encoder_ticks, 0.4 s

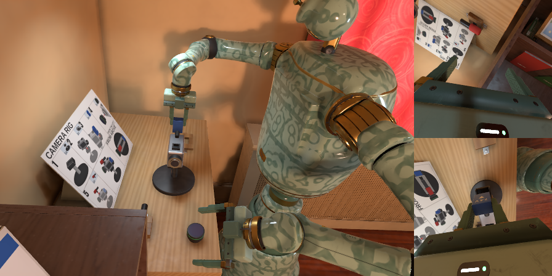R joints 90 36 -88 106 -130 109 130, 452 -138 230, 0 1 -100, -100 8 0, 37. L joints -41 75 14 133 26 -24 77, 410 320 195, 78 -35 -52, 16 91 -37, 110. Torso joints 368. Base. Camera 514 677 734, -18 -80 -57, -98 13 13
3068,2454,1047,3250,569,3285,3524,37,1584,2900,2210,3557,2347,1775,2921,110,368,0,0,2048

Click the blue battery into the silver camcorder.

3030,2442,1024,3234,556,3228,3551,0,1578,2901,2219,3559,2350,1775,2920,110,367,0,0,2048
